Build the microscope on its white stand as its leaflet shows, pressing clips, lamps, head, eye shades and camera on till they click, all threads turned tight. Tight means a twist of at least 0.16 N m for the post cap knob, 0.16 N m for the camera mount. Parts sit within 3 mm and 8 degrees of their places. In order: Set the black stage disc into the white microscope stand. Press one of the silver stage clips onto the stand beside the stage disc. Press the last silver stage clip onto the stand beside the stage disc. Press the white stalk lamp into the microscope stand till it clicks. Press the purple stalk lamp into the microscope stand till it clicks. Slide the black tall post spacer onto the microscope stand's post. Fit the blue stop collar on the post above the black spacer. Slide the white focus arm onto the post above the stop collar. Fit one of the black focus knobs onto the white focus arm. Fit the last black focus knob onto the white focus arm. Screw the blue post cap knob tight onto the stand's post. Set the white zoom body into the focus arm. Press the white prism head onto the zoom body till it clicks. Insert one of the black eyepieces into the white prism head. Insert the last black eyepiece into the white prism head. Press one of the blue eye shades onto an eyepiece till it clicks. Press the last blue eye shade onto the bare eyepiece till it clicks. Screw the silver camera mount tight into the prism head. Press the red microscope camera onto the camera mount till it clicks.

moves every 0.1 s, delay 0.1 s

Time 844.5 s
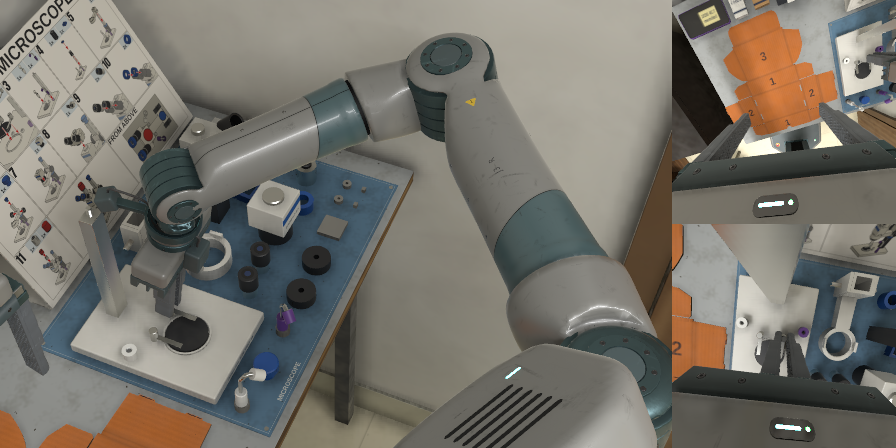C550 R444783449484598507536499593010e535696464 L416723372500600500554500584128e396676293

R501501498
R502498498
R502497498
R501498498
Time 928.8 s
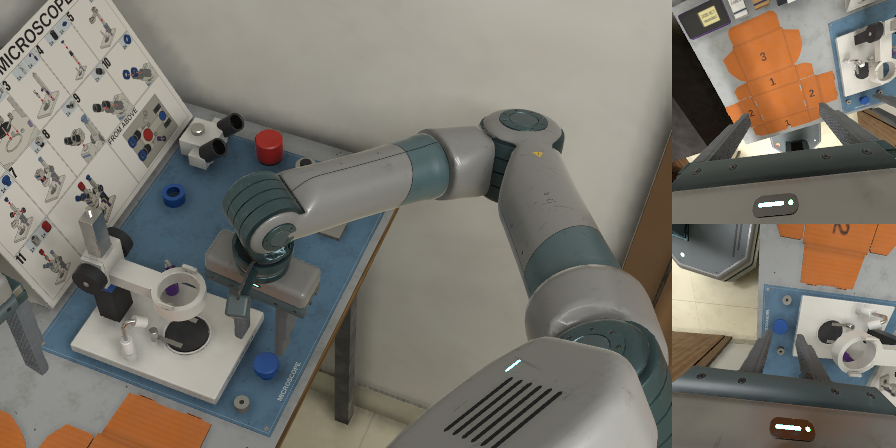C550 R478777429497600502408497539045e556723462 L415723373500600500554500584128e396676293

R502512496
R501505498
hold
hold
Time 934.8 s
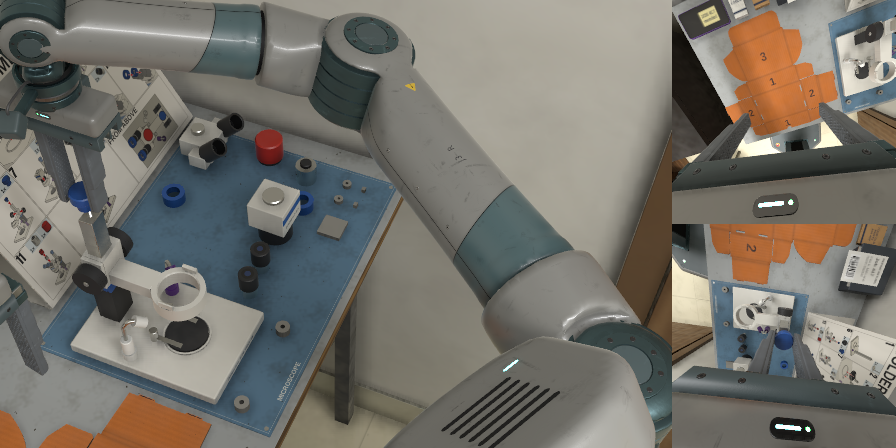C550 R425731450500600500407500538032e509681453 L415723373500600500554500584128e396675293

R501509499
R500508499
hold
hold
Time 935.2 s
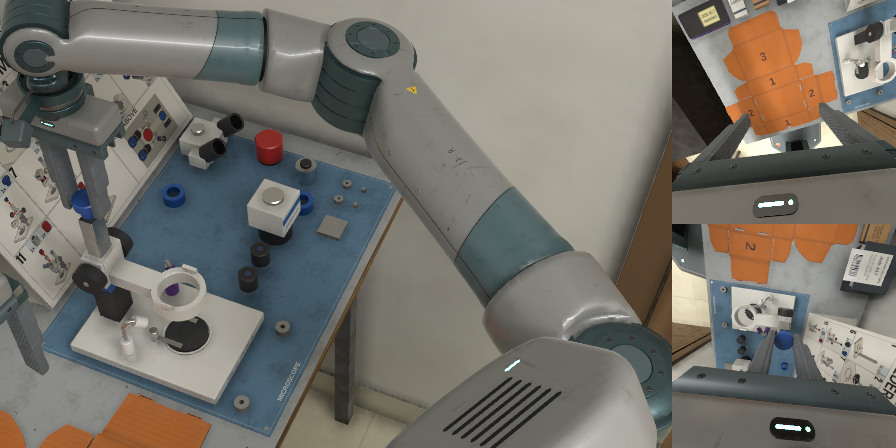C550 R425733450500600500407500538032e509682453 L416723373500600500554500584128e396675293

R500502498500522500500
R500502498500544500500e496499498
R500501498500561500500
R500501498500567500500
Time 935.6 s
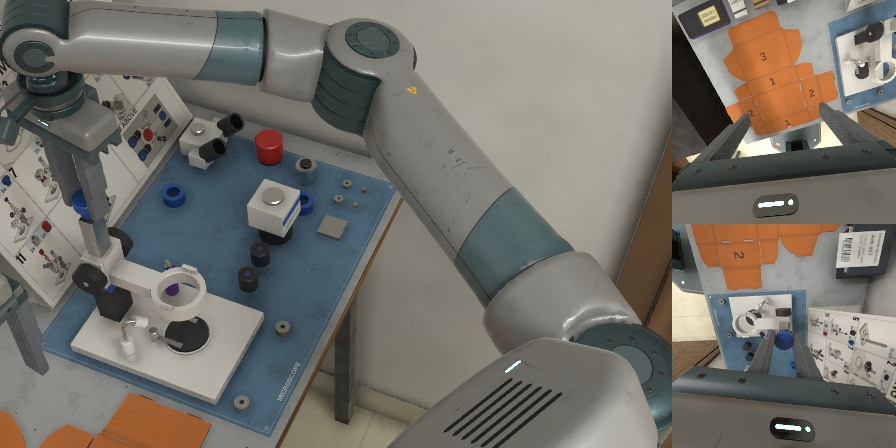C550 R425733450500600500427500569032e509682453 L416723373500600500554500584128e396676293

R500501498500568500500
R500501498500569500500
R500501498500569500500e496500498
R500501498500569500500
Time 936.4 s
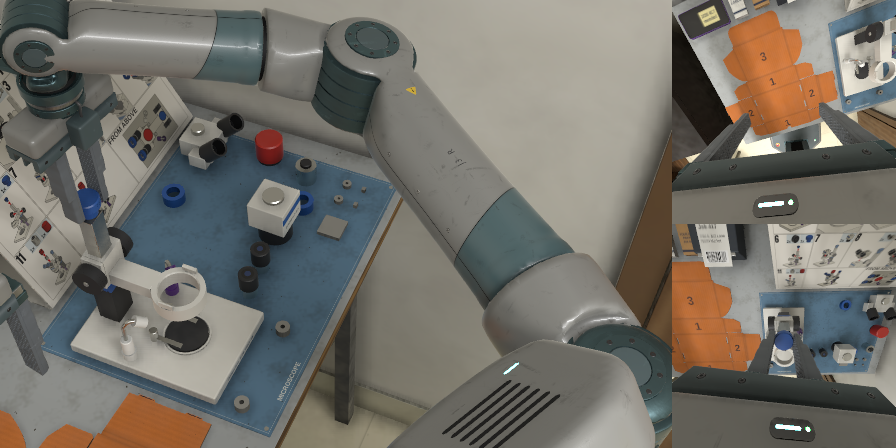C550 R425733451500600500568500573032e509682453 L416723373500600500554500584128e396676293

R500501497500569500500
R500501497500569500500
R500501497500569500500e498501499
R500501497500569500500
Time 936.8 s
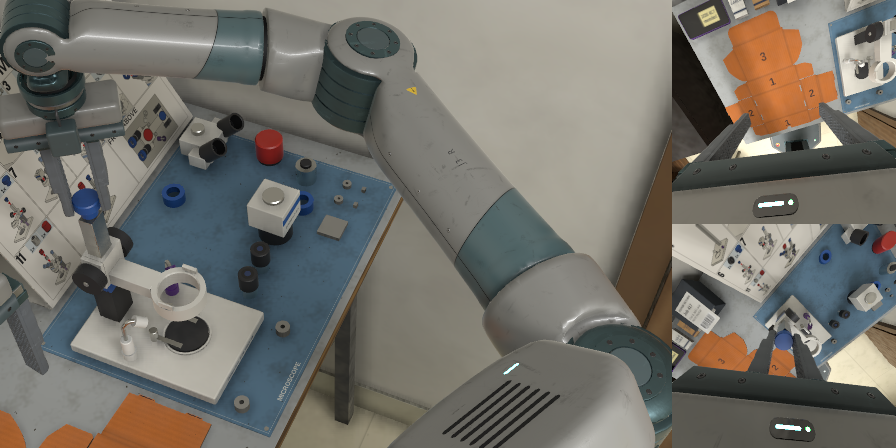C550 R425734451500600500600500504032e509682453 L416723373500600500554500584128e396676293

R499501497500569500500
R499501497500569500500
R499501497500570500500e497501498
R499501497500566500511
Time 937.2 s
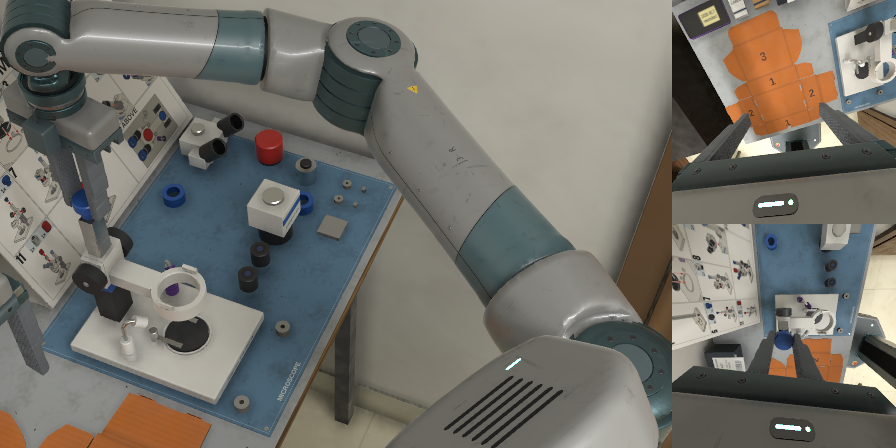C550 R426734451500600500574500432032e509682453 L416723373500600500554500584128e396675293

R499501497500548500500
hold
R500498498501510500500
hold
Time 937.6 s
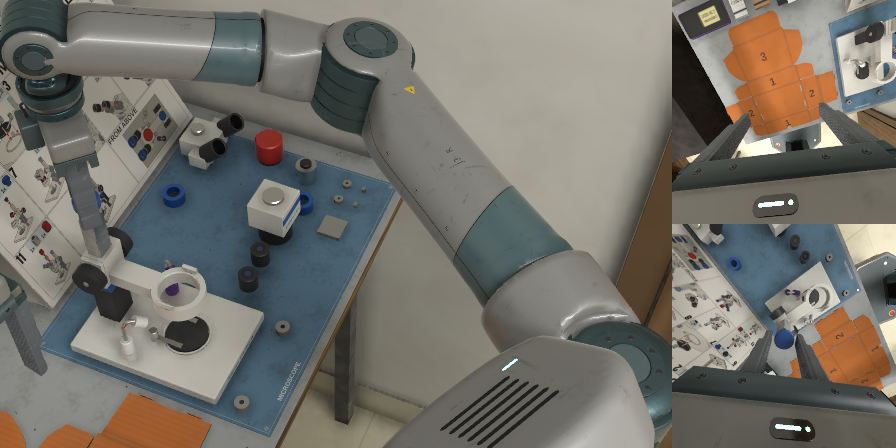C550 R425734450500600500540500408043e509682453 L415723373500600500554500584128e396675292

R502497499
hold
hold
hold
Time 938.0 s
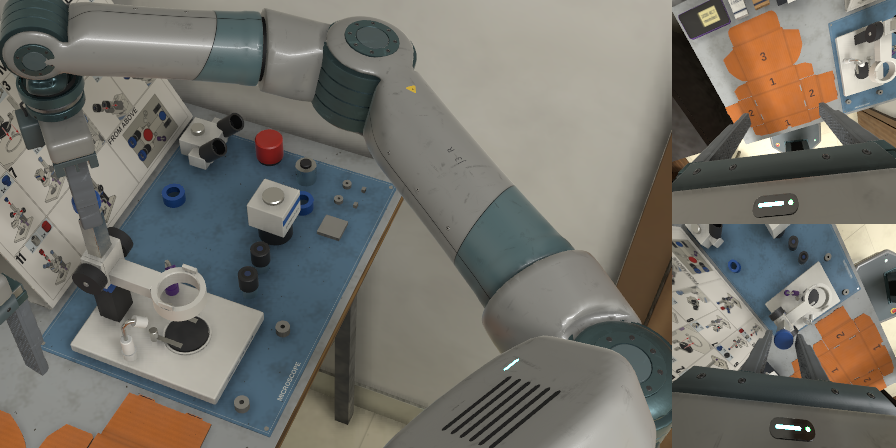C550 R425734450500600500539500408043e509682453 L416723373500600500554500584128e396675293

R501499499500477500500
R501499499500454500500
R501499499500436500500e496499498
R501499499500430500500
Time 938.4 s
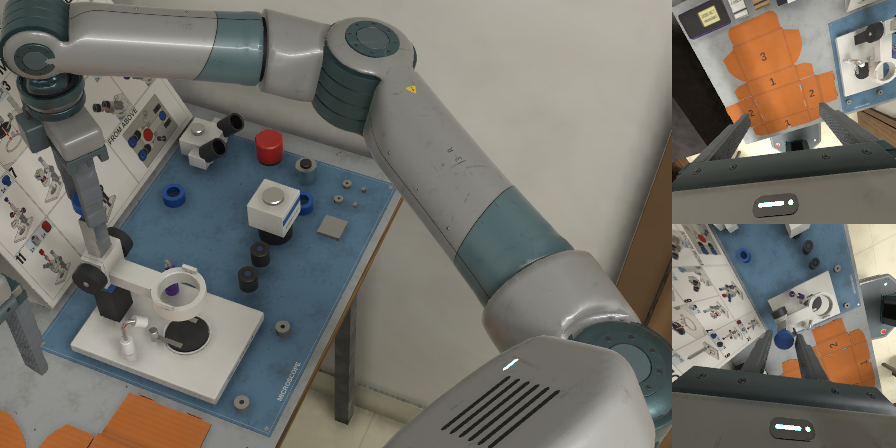C550 R425734450500600500572500430043e509682453 L416723373500600500554500584128e396675293

R501499499500429500500
R501498499500428499500
R501498499500428499500e494500497
R500499498500427499500
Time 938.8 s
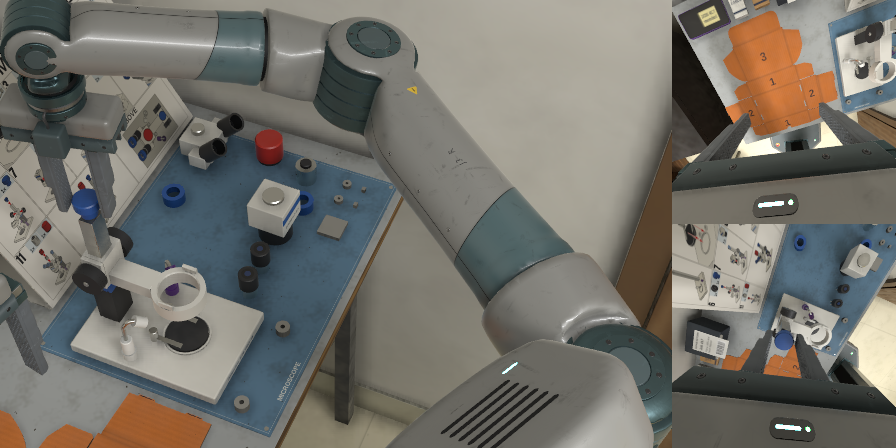C550 R425734451500600500600500504043e509682453 L416723373500600500554500584128e396676293

R500499498500427500500
R500499498500427500500e496501498
R501499499500428500500
R501498499500428500500
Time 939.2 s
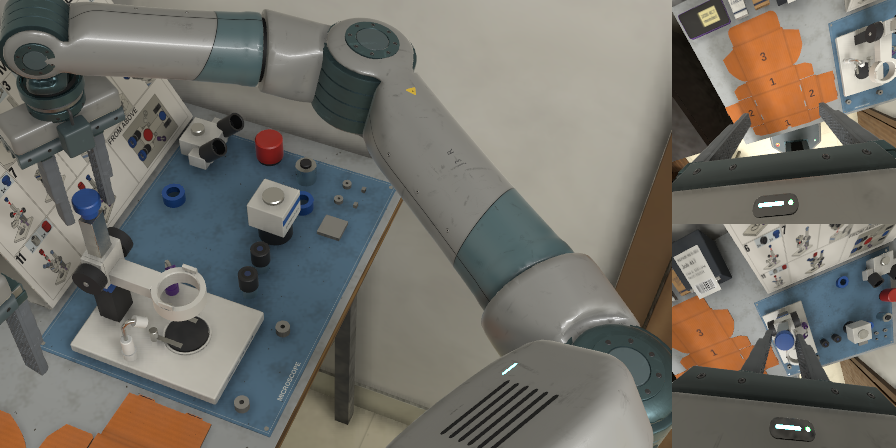C550 R425734450500600500564500577043e509682453 L415723373500600500554500584128e396676293

R501499499500428500500e498500499
R501499499500428500500
R501499499500428500500
R501499498500428500500
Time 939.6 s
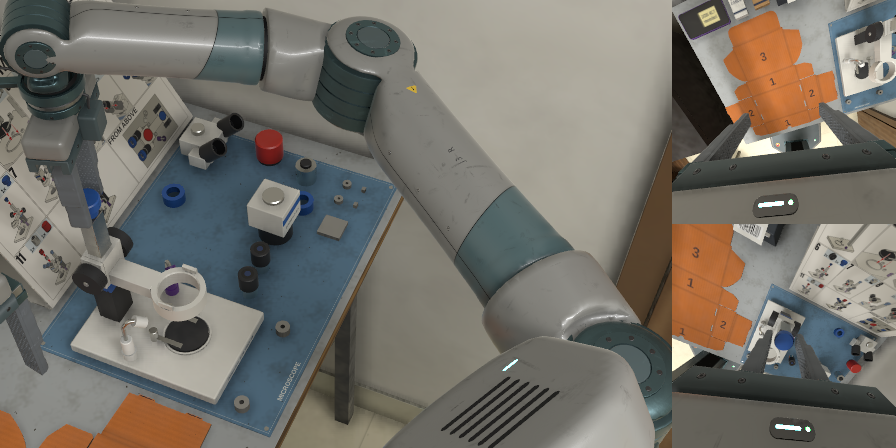C550 R425734450500600500488500599043e510682453 L416723373500600500554500584128e396675293

R501499498500427500500e496500498
R500499498501427500500
R500499499501427500500
R500499499500428500500
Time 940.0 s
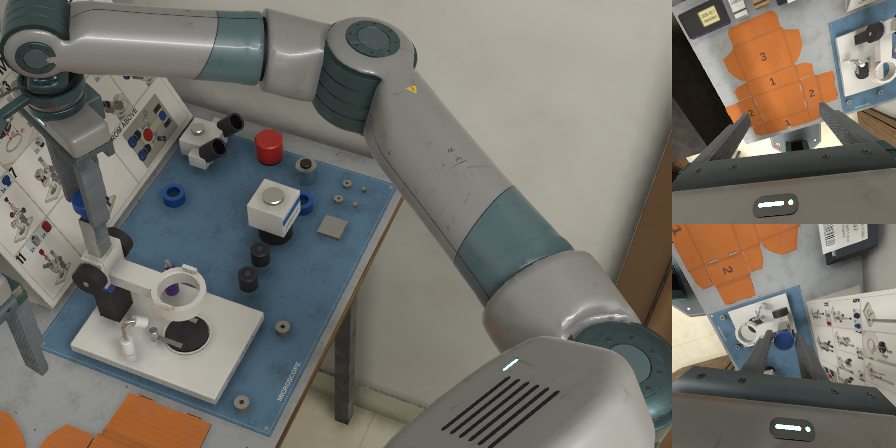C550 R425734450500600500419500558043e509682453 L415723373500600500554500584128e396675293

R501499499500428500500e495500498
R501499499500428500500
R501499498500428500500
R501498498500427500500
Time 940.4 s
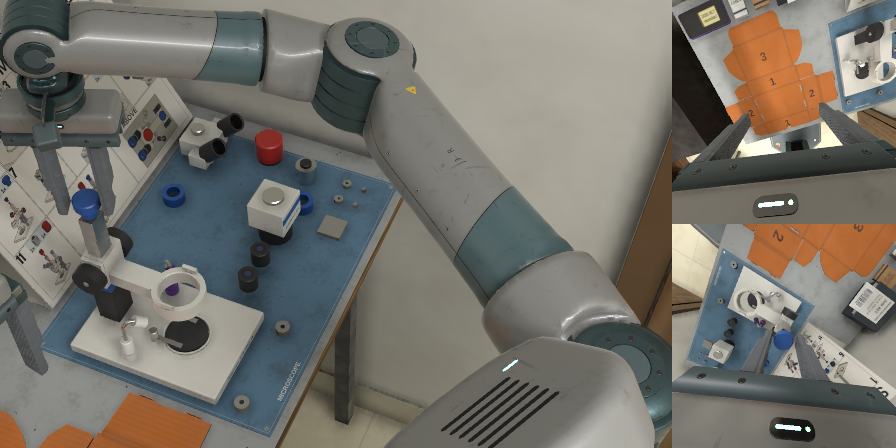C550 R425734450500600500402500480043e509682453 L415723373500600500554500584128e396675293

R501498498500427500500e496500498
R501499499500427500500
R501499499500428500500
R501499499500432500500
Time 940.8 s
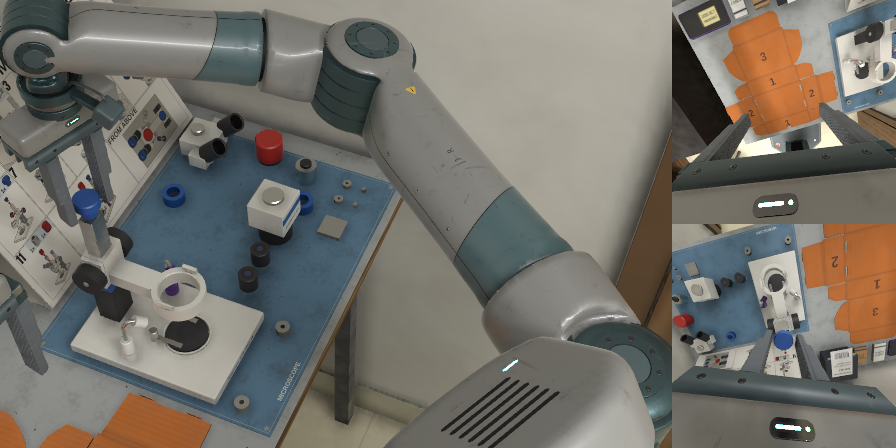C550 R425734450500600500449500414043e509682453 L415723373500600500554500584128e396675293

R500499499500451500500e498498498
R500499499500473500500
hold
R501498498500497500483
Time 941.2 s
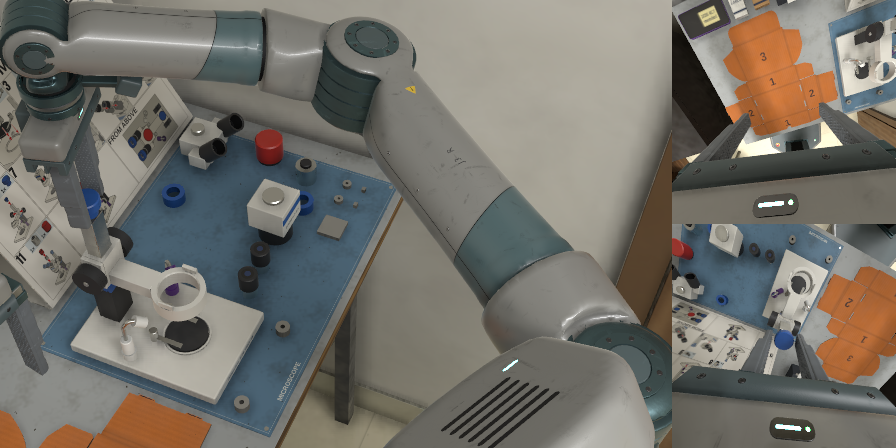C550 R425734451500600500489500401043e509681453 L415723373500600500554500584128e396675293

hold
hold
hold
R501499498500504500500
R501499498500523500493
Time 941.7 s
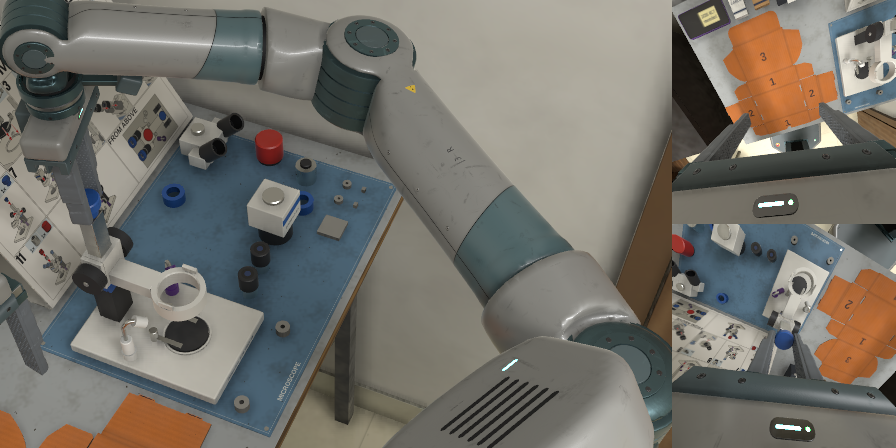C550 R425734451500600500490500401033e509681453 L415723373500600500554500584128e396675293

R501499498500545500504
R501499498501562500500
R501499498501570500500
R501499498501572500500e497500498
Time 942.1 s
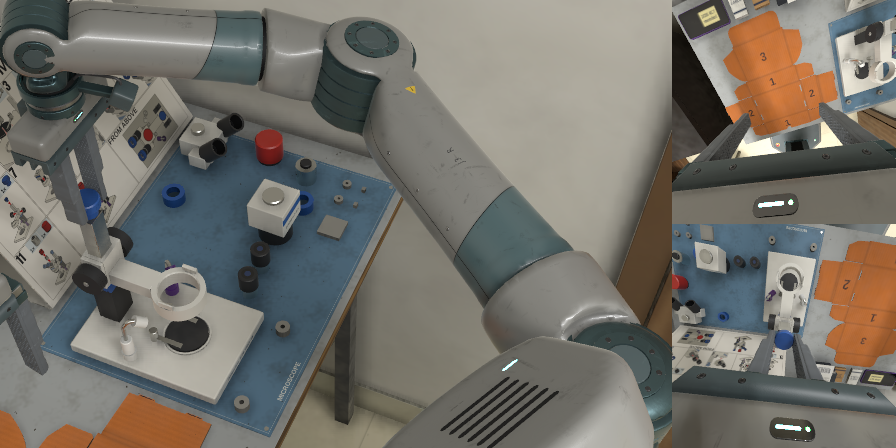C550 R425734451500600500444500417033e509682453 L415723373500600500554500584128e396675293

R501499498501573500500
R501498498501573500500
R500498498501573500500
R500498498501572500500e495499497
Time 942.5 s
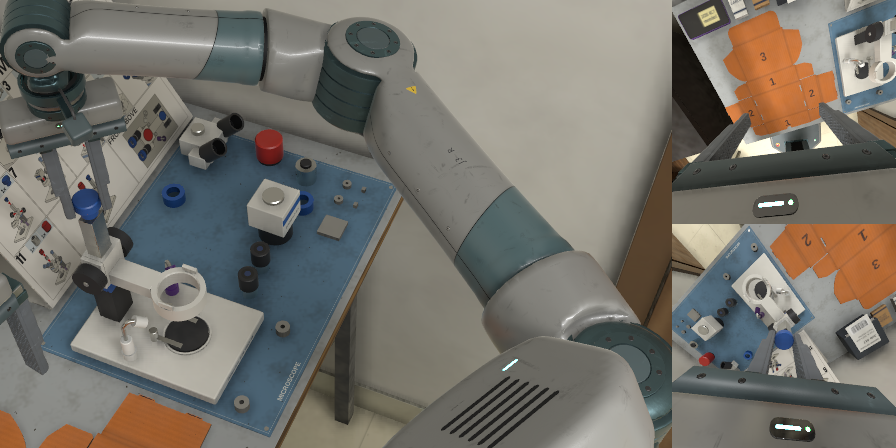C550 R425734451500600500401500485033e509682453 L416723373500600500554500584128e396675293

R500498498501572500500
R500498498500572500500
R500498498500573500500
R500498498500573500500e496499498
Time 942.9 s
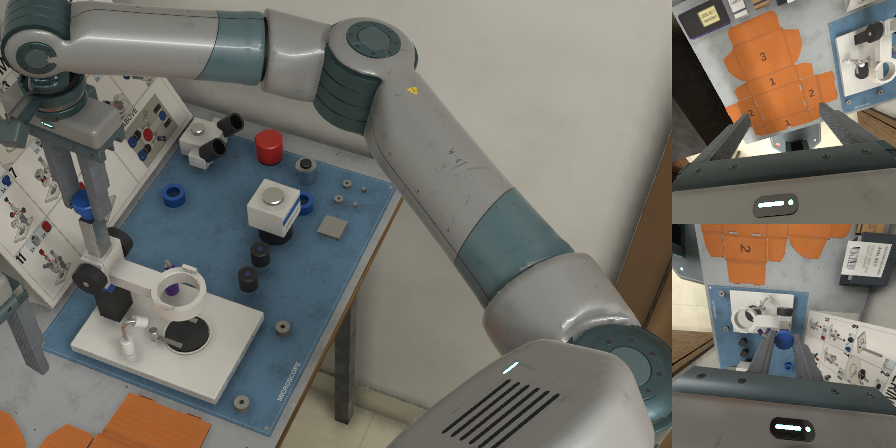C550 R426734451500600500422500562033e510682453 L416723373500600500554500584128e396676293

R500498498500573500500
R499498498500572500500
R499498498500572500500
R499498498500572500500e497499498
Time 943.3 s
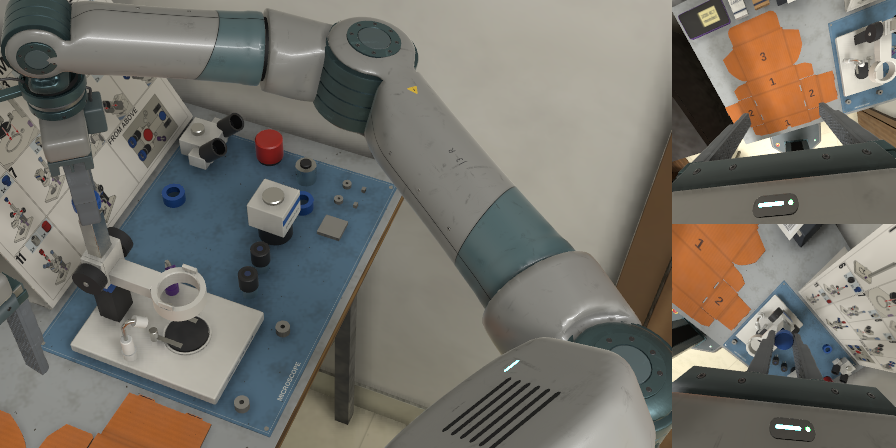C550 R426734451500600500492500600033e510682453 L416723373500600500554500584128e396676293

R499498498500573500500
R499498499500573500500
R499498499500573500500
R499498499500573500500e495499497
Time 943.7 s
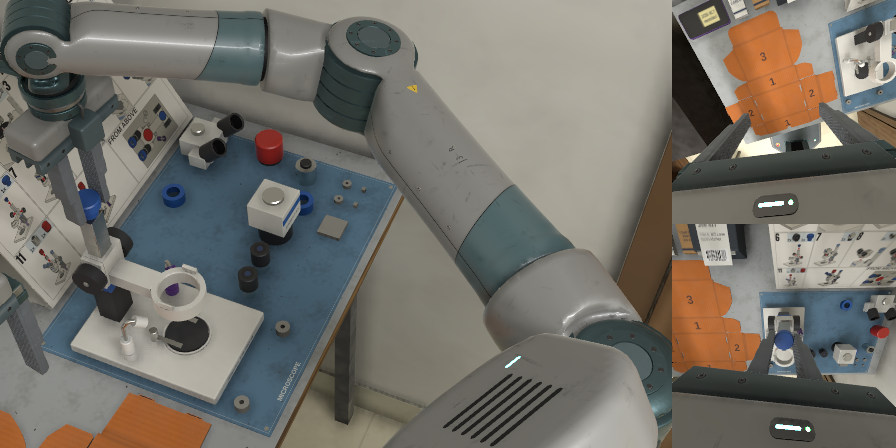C550 R426734450500600500568500573033e509682453 L416723373500600500554500584128e396675293

R500498499501573500500
R500498499501572500500
R500498499501572500500
R500498499501572500500e497499498
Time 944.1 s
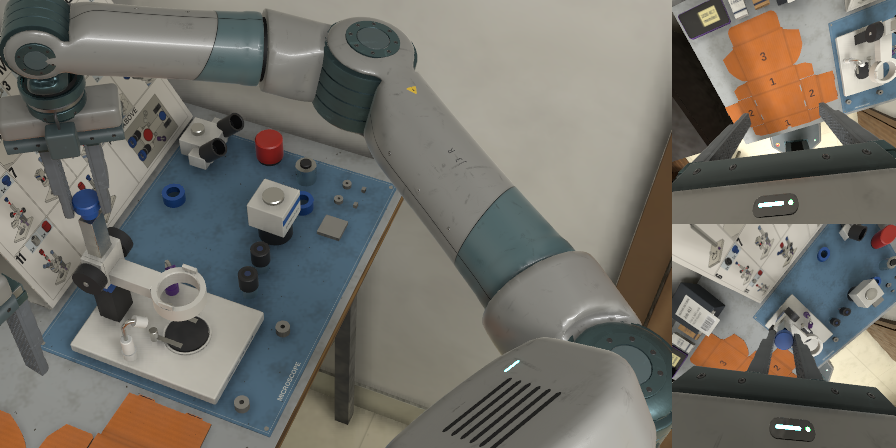C550 R425734450500600500600500500033e509682453 L415723373500600500554500584128e396676293

R500498499501573500500
R500498499500573500500
R500498499500569500500
R500498499501550500500e496499497
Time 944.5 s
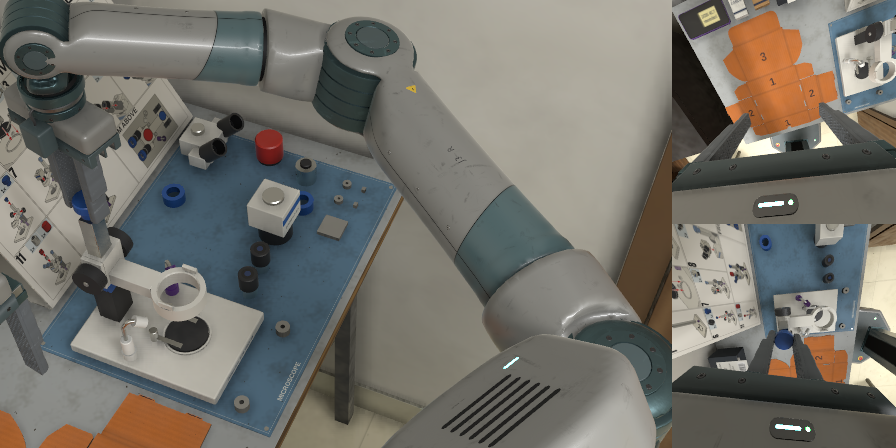C550 R425734450500600500567500426033e509682453 L416723373500600500554500584128e396675293

hold
hold
hold
hold
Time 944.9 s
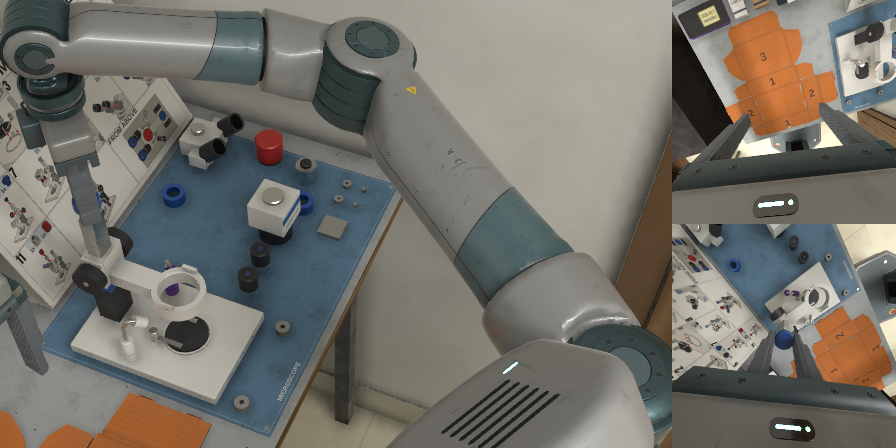C550 R425734450500600500540500408033e509682453 L415723373500600500554500584128e396676293

hold
R501497499500500500510
hold
hold
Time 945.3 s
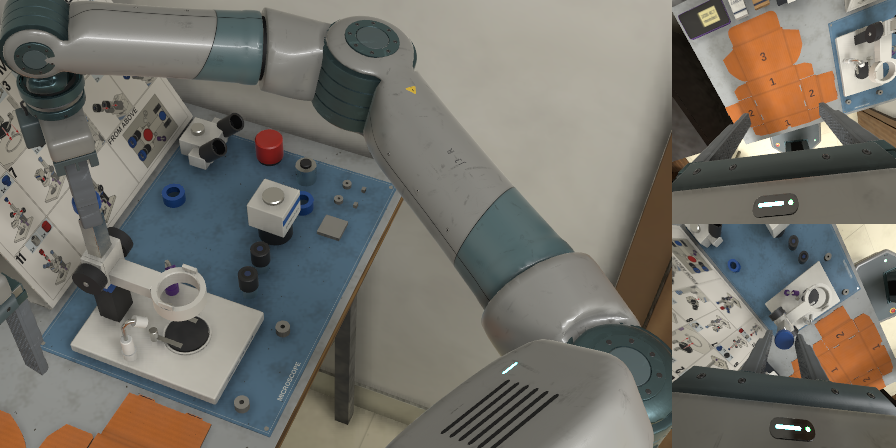C550 R425734450500600500539500408043e509681453 L415723373500600500554500584128e396676293

hold
R501500499501488500500
R501500498501466500500
R501499498500445500500
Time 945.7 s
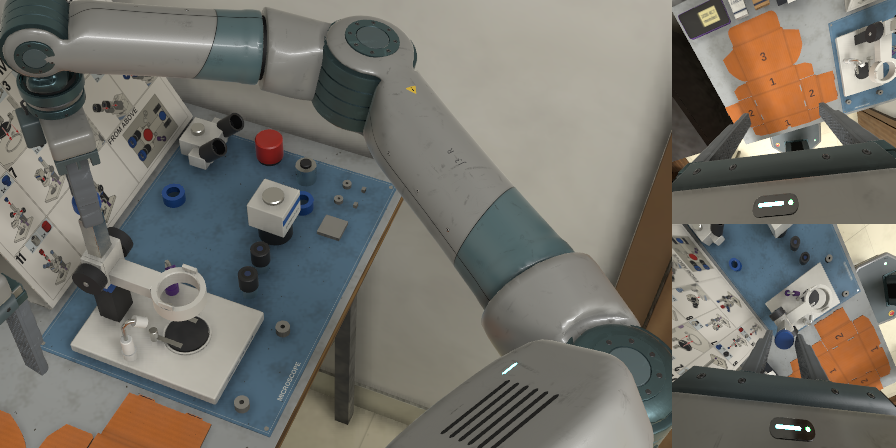C550 R425734450500600500551500414043e509682453 L415723373500600500554500584128e396676293

R501499498500433500500e497500499
R500498499500429500500
R500499499500428500500
R501499499500428500500
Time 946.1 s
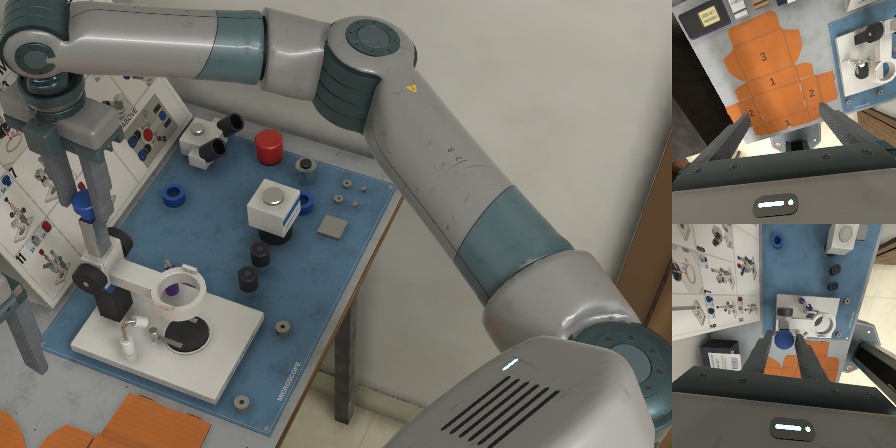C550 R425734450500600500597500474043e510682453 L416723373500600500554500584128e396675293

R501499499500428499500
R501499499500428499500e495499497
R501499498500428500500
R501499498500428500500
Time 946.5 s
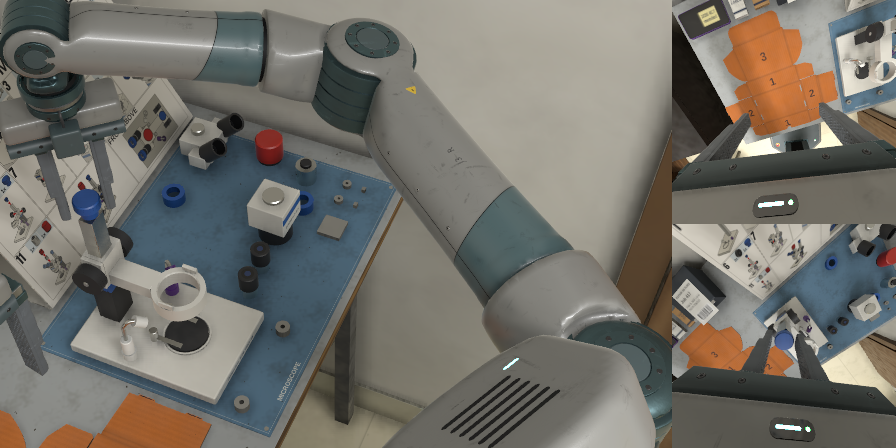C550 R425734451500600500585500553043e509682453 L415723373500600500554500584128e396676293

R501498498500428500500
R500498499500427500500e497499498
R500499499500427500500
R500499499500427500500
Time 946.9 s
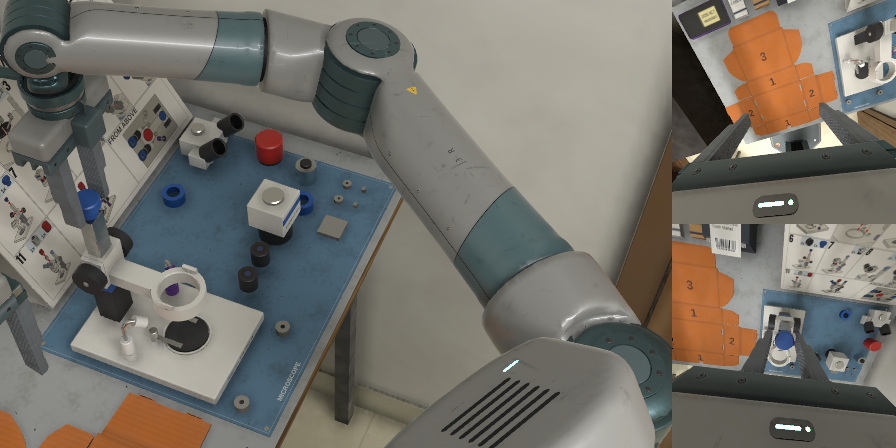C550 R425734450500600500518500598043e509682453 L416723373500600500554500584128e396675293

R501499499500428500500
R501499499500428500500
R501499498501428500500e496499498
R501499498501428500500
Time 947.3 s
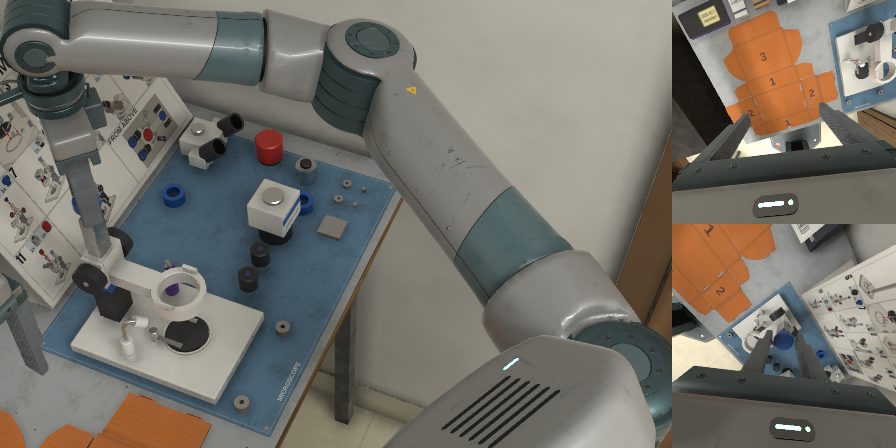C550 R425734451500600500440500580043e509682453 L416723373500600500554500584128e396675293

R501498498501428500500
R501498499500428500500
R500499499500427500500e496500498
R500499499500427500500
